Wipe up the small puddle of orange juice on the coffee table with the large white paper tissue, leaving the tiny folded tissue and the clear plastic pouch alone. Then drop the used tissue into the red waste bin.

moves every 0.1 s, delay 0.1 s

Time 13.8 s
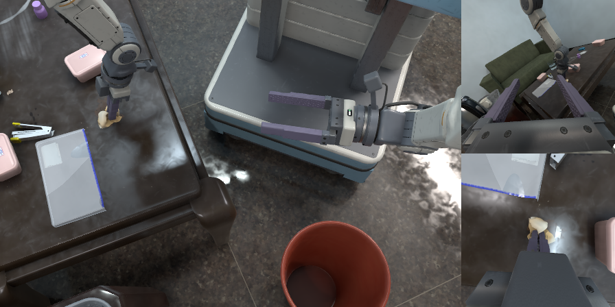C567 R426743382471595486456500590002e433610385 L514666344402507519520540590080e572592311

R496503517
R491503513
R488502507
R487502500
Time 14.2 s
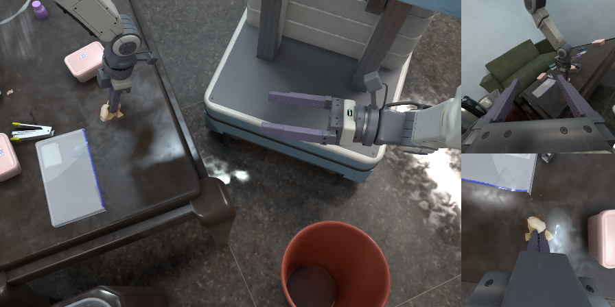C567 R425743388472595486456500590002e429610391 L514666344402507519520540590080e572592311

R488502495
R491502491
R496502490
R500502490
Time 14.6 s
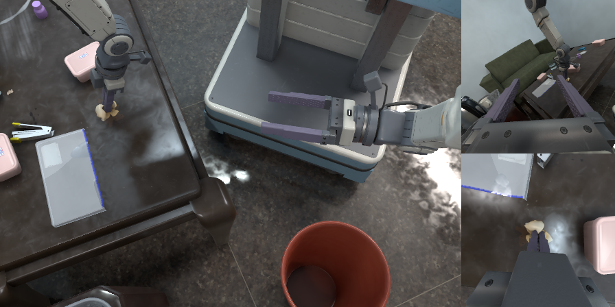C567 R422743387472595487456500590002e430610390 L514666344402507519520540590080e572592311

R503500492
R506490493500499500500
R510477492500497500500
R519466486500495500500
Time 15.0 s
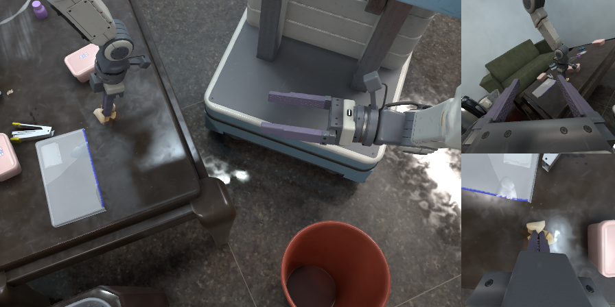C567 R422742384472595487456500590002e431609388 L514666344402507519520540590080e572592311

R531465480500494500500
R542473473500493500500
R547483470500493500500
R544492471500494500500
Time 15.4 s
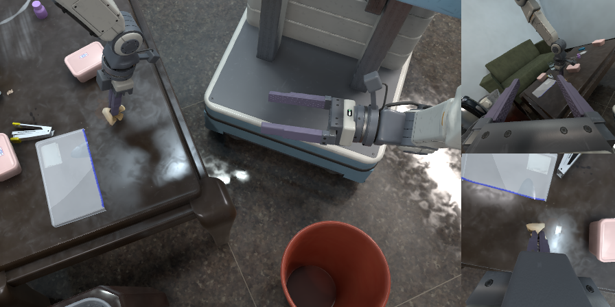C567 R434731377473595485449499586002e439598374 L514666344402507519520540590080e572592311

R537497476499495500500
R524499485
hold
hold
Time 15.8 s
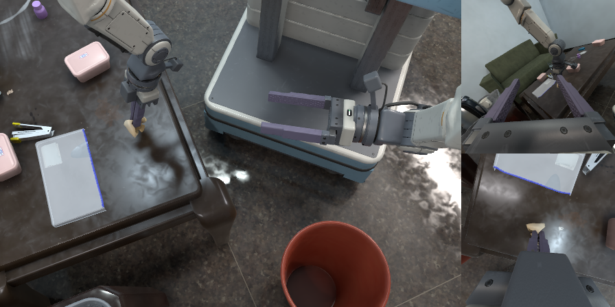C567 R445729369473595483445500583002e448599364 L514666344402507519520540590080e572592311

hold
hold
hold
hold
